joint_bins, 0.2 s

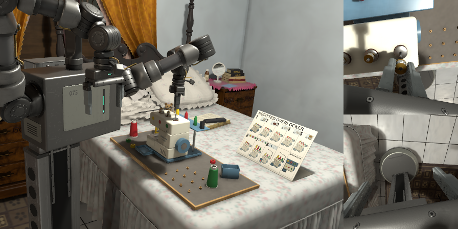R joints 163 15 -122 119 -44 56 -162, 373 -110 1222, 0 0 -100, 0 -100 0, 110. L joints 128 41 70 122 70 20 -29, 84 641 1015, 0 -1 -100, 80 -60 0, 19. Torso joints 705. Base. Camera 1148 -764 1529, -58 75 -30, 77 63 7

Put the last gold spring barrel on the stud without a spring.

128 127 128 127 128 128 128 255 128 128 129 128 128 128 129 1 128 128 128 128
